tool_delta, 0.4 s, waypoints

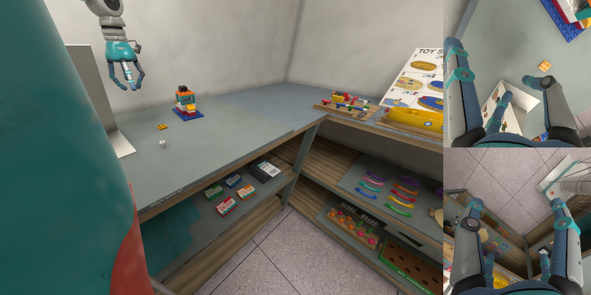R 521 -24 -135, 0 100 0, -61 0 79, 126, tips 0 -73 123, 72 0 123, 0 72 123, -72 0 123. L -316 115 547, -1 100 1, 84 1 55, 27, tips 0 20 123, 95 0 110, 0 -20 123, -96 0 108. Base. Head 52 34. Camera 275, 0 57 82, 100 0 0

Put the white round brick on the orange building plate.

R501500499500500500500t500500500i500500500m500500500r500500500 L363517562499500486501t500500500i502500498m500500501r500500500 B500500500 E500500
